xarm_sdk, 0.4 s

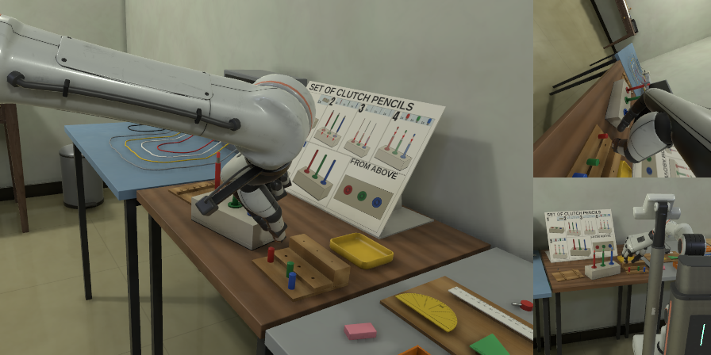R 504 175 74, 49 18 -85, -22 97 8, 5, tips 21 47 177, 22 86 179, 9 62 106, -14 57 94, -30 56 85. Camera 249 -454 388, 34 89 -32, 94 -34 6
arm.set_servo_cartesian([504.2, 174.7, 73.8, 174.5, 30.8, -170.1])
arm.set_gripper_position(34)
arm.move_thumb(21.4, 47.1, 176.7)
arm.move_index(22.4, 85.7, 178.5)
arm.move_middle(9.1, 61.8, 106.1)
arm.move_ring(-14.5, 57.4, 93.7)
arm.move_little(-30.5, 55.6, 85.0)

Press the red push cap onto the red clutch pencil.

arm.set_servo_cartesian([504.4, 174.2, 66.7, 174.6, 30.8, -170.1])
arm.set_gripper_position(36)
arm.move_thumb(21.4, 47.0, 176.8)
arm.move_index(22.1, 85.7, 178.4)
arm.move_middle(9.0, 61.8, 106.2)
arm.move_ring(-14.6, 57.4, 93.2)
arm.move_little(-30.1, 55.6, 85.2)
